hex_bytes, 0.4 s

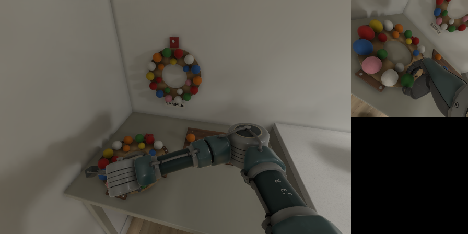R -126 518 312, 0 100 0, 13 0 99, 36, tips 15 21 124, 25 72 125, 6 71 125, -10 43 56, -22 42 50. Base. Head -7 36. Camera 559, 0 58 81, 100 0 0

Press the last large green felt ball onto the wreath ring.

8028008078008008007FC7FE73581180588A80E7FF88A80E8017F18107F17F980A800800800800800
